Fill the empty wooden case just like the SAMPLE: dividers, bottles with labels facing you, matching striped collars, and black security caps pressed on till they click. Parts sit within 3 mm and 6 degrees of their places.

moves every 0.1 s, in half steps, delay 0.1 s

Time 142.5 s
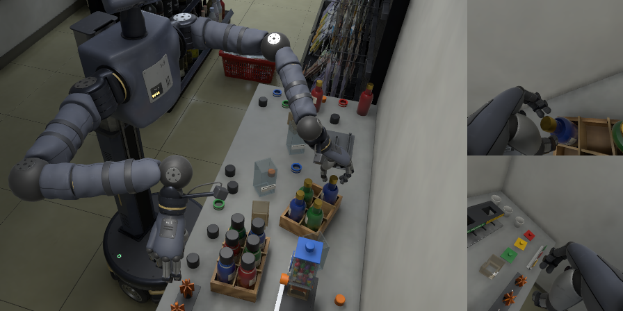C545 R472709374500600500485500401039t515520625i523574625m506574625r490540566l478539560e394667401 L584742474500600499400500501038t515480624i524427626m506426625r490460566l478461560e536670549

L500432500
L500446500
L500464500
L500478500
L500490500
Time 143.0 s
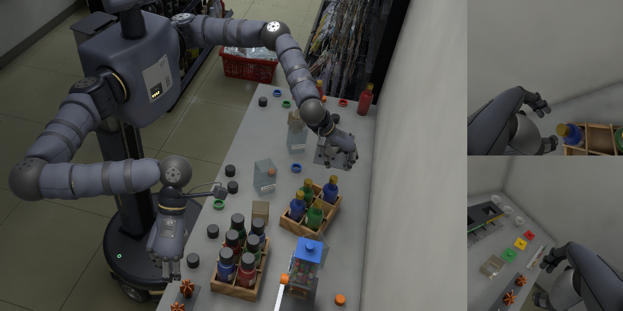C545 R472709374500600500485500401039t515520625i523574625m506574625r490540566l478539560e394667401 L584727474500600499400500501038t515480624i524427626m506426625r490460566l478461560e536661550

hold
hold
hold
B500500495
B500500481
R498500499 B500500463
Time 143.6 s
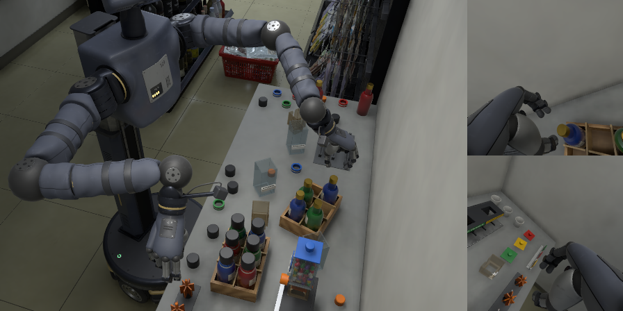C545 R471709374500600500485500401039t515520625i523574625m506574625r490540566l478539560e394667401 L584727473500600499400500501038t515480624i524427626m506426625r490460566l478461560e536660550

R494500495 L495498496 B500500449
B500500443
R496500499 L495498496 B500500447
B500500459
B500500478
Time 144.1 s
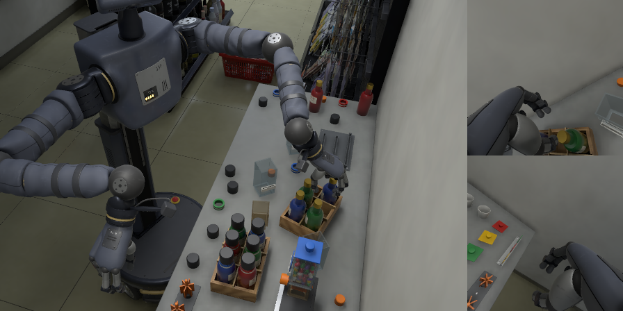C545 R440709367500600500467500406039t515520625i523574625m506574625r490540566l478539560e369667407 L569726443500600499402500519038t515480624i524427626m506426625r490460566l478461560e536660528

R506498505 L508502506
R508498503 L508502506
hold
hold
hold
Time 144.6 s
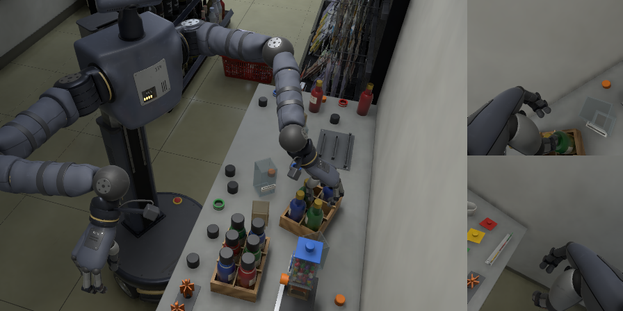C545 R434709367500600500464500407039t515520625i523574625m506574625r490540566l478539560e364667409 L566727439500600499403500523038t515480624i524427626m506426625r490460566l478461560e536661524

L505498516
L517500537501502498500t500501500i500499500m500499500
L535500568504504498500
L544500592504506498500e539482583
L549500605504508498500e538480597
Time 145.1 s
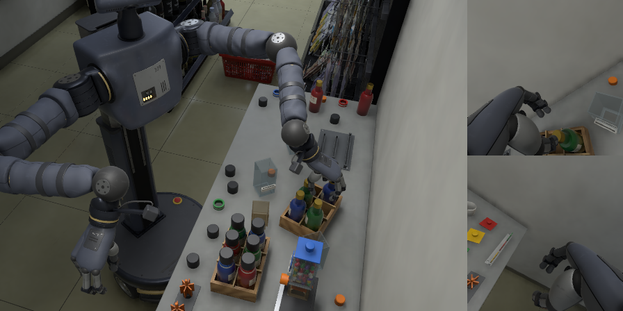C545 R434709366500600500464500407039t515520625i523574625m506574625r490540566l478539560e364667409 L570727447501600500403501524039t515480624i524426626m506426625r490460566l478461560e540659532

L550500611505508496500e533486601
L550500611507508498500e526490601
L551500609507508498500e518494600
L553502611507506498500e512500598
L553500611505506496500e505500598
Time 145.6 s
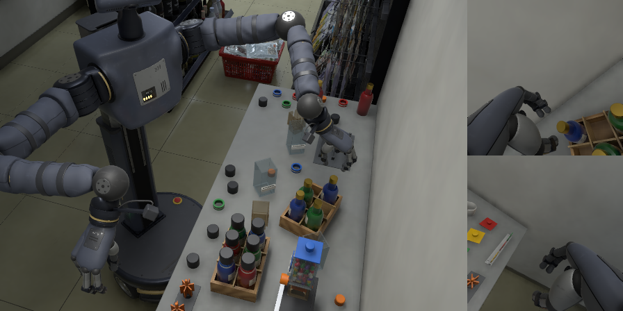C545 R434709366500600500464500407039t515520625i523574625m506574625r490540566l478539560e364667409 L584727477504600505405503532040t515480624i524426626m506425625r490460566l478461560e548655560

L551500609505508496500
L550502608506508499500e497524599
L551504609506506499500e492532596
L553504611507506498500e485524588
L553502611507508498500e480518582
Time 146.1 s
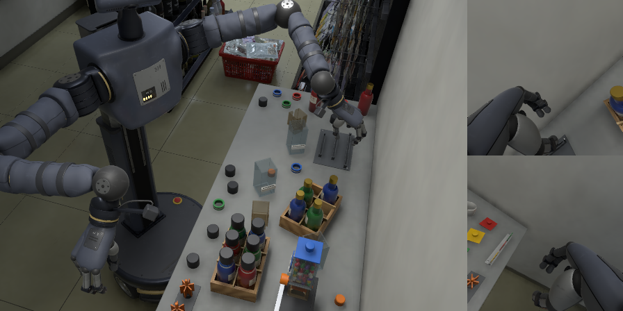C545 R434709366500600500464500407039t515520625i523574625m506574625r490540566l478539560e364667409 L598727507507599509408503538040t515480624i524426626m506425625r490460566l478461560e548660587

L551502609505508496500e476516577
L550504611505506496500
L551504609507506498500
L551504609507508498500
L551506609507508498500
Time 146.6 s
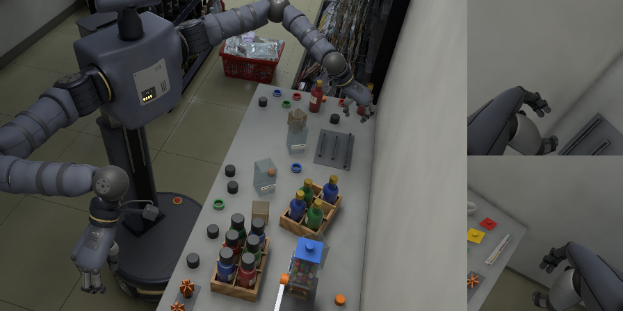C545 R434709367500600500464500407039t515520625i523574625m506574625r490540566l478539560e364667409 L613728538511598515411503545040t515480624i524426626m506425625r490460566l478461560e541665608

L551506609507506498500
L551506609507506498500
L551508609505508496500
L551508609505508496500
L551510609507508498500
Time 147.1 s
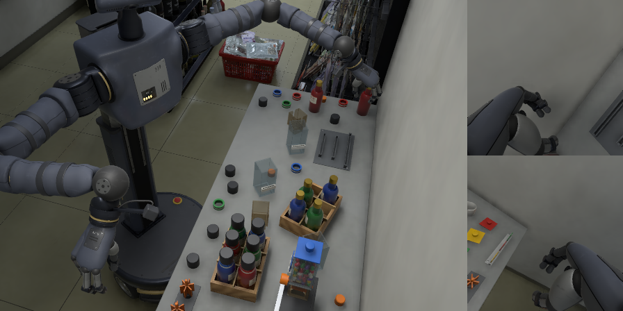C545 R434709366500600500464500407039t515520625i523574625m506574625r490540566l478539560e364667409 L628730569514597519414502551040t515480624i524426626m506425625r490460566l478461560e536670618

L551510609507508498500
L549512603507506498500
L546514593507506498500
L536514576507506498500
L527514557
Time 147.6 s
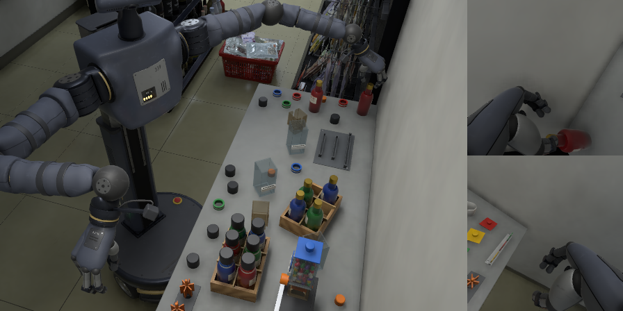C545 R434709367500600500464500407039t515520625i523574625m506574625r490540566l478539560e364667409 L641733598517596523417501556040t515480624i524426626m506425625r490460566l478461560e538673615

L517512535503502500500
L509512519
L503506510501502498500
L500502503501500498500
hold
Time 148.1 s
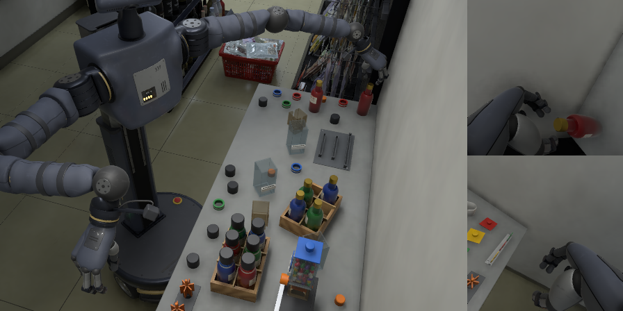C545 R434709366500600500464500407039t515520625i523574625m506574625r490540566l478539560e364667409 L646737607518595525419500558040t515480624i524426626m506425625r490460566l478461560e541676609

hold
L500516500
L500534500t500496500i500506499m500505500
L501544498500498500500t500495500i500507499
L501546498t500495500i500506500m500505500
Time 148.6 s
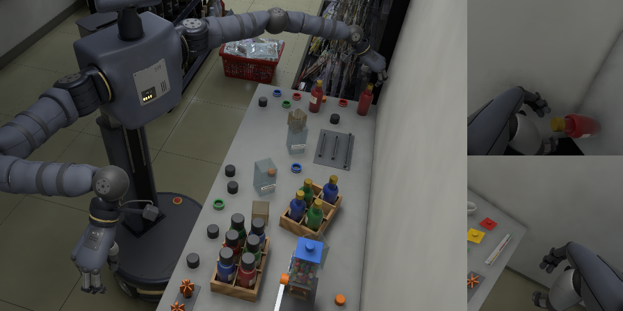C545 R434709366500600500464500407039t515520625i523574625m506574625r490540566l478539560e364667409 L646740607518595525418500558038t515480624i524427626m506426625r490460566l478461560e542678608

L500534500500498500500t500496500i500504500m500505500
L500520500t500496500i500504500m500505500
L498508499t500496500i500505500m500505500
L498502499t500496500i500505500m500506500
Lt500501500i500500499m500506500
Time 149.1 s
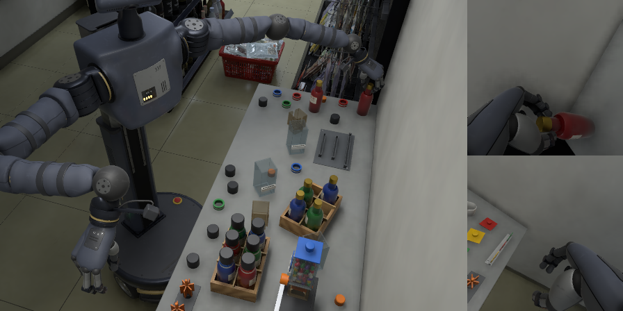C545 R434709366500600500464500407039t515520625i523574625m506574625r490540566l478539560e364667409 L646748607518595526418500557023t515473624i524435626m506435626r490460566l478461560e543682606

Lt500499500i500502500m500501500
Lt501490498i499505499m500503498r500500499l501500499
Lt502482495i499509498m500506497r500500497l501500497
Lt502483495i499509497m500507497
Lt502483495i498510497m499508497r500500497l501500497
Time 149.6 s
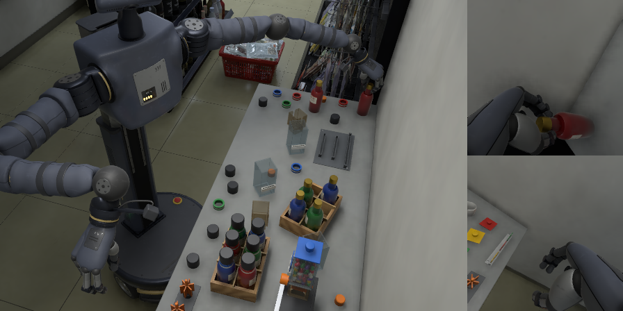C545 R434709366500600500464500407039t515520625i523574625m506574625r490540566l478539560e364667409 L646748607518595525418500557019t515471624i524436626m506438625r490460565l479461559e543682606

Li498511497r500500497l501500498
Ll501500498
L500498500t502482495m500508497r500500497l500500498
L500488500l500500498
L500472500t502481494i498511496m500508496r500499497l500500498e496480509
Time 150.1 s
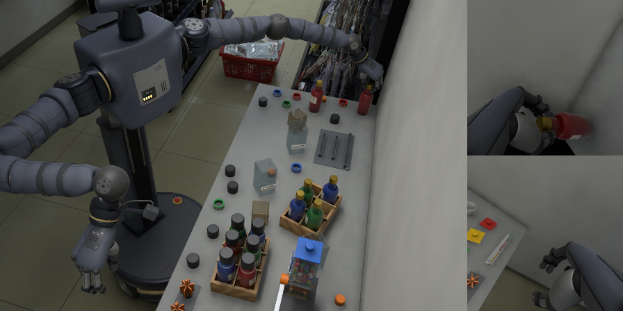C545 R434709366500600500464500407039t515520625i523574625m506574625r490540566l478539560e364667409 L646748607518595525418500557018t515471624i524437626m506438625r490460561l479460555e543682606

L500444500t502479493i498513496m500510496l500499498e494464515
L497418498t502477492i498514495m500510495r500499498l500499498
L489408485500498500500r500499499
L482412464500494500500r500499499l500499499
L472422437500490500500r500499499
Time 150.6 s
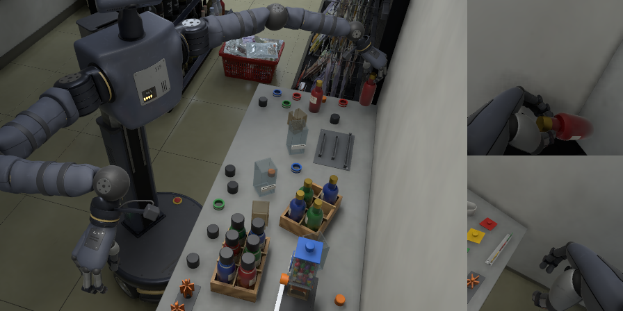C545 R434709367500600500464500407039t515520625i523574625m506574625r490540566l478539560e364667409 L645732606517595526417500556018t515471624i525437626m507439625r490459557l478459552e540673611

L459432413500488500500
L453440399500486500500
L450448392500484500500m499510496r499498499
L448458388500482500500e507480488
L448466388500482500500e511474478
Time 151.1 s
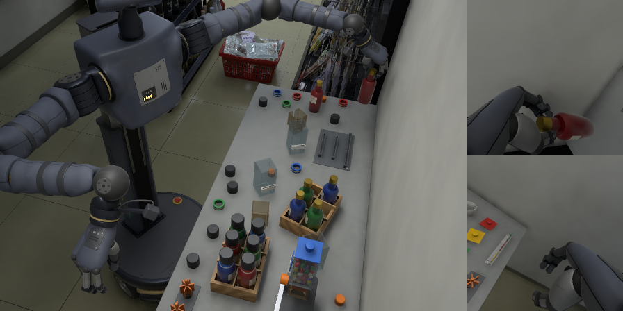C545 R434709367500600500464500407039t515520625i523574625m506574625r490540566l478539560e364667409 L634715582515595528411500546018t515471624i525438626m507438625r490458556l478459551e535668618

L448470388500482500500e516470467
L447474387500482500500
L447476387500482500500
L447478387499482502500
L447482387499482502500e526464424
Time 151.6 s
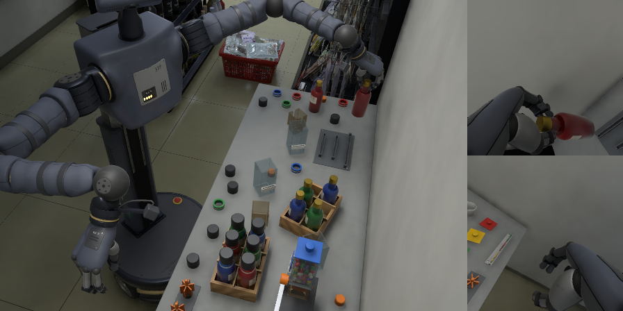C545 R434709367500600500464500407039t515520625i523574625m506574625r490540566l478539560e364667409 L619708551511595530405501530018t515471624i525438626m506438625r490457556l478458551e541660608

L445484385500484500500e523460415
L445486385500484500500e520464405
L445488385500482500500e516470397
L447490387500482500500e510476391
L447490387500482500500e503480388
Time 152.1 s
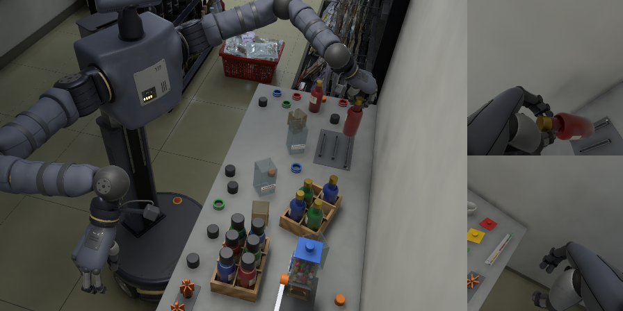C545 R434709366500600500464500407039t515520625i523574625m506574625r490540566l478539560e364668409 L604704520505595531401501514018t515471624i525438626m506438625r490457556l478458551e546651583

L447494387499484502500e496486383
L447494387500484500500e489494380
L445496388500482500500e480500379
L445496388500482500500e469504376
L448496392500484500500e460510379
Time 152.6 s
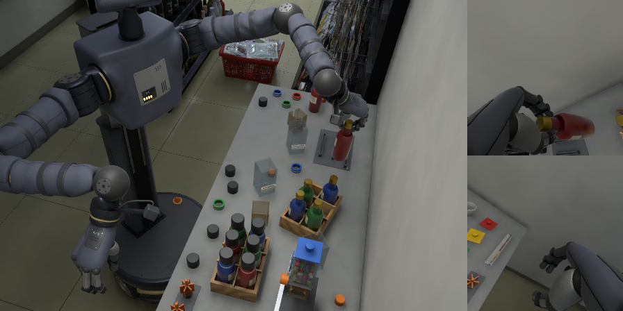C545 R434709366500600500464500407039t515520625i523574625m506574625r490540566l478539560e364667409 L589703488500595532400501497018t515471624i525438626m506438625r490457556l478458551e544648551

L452498400500486500500e452518386
L460502416498488499500e454522404
L470504436500490497500e457522424
L481506461e471518449
L490508480500498500500e483512473
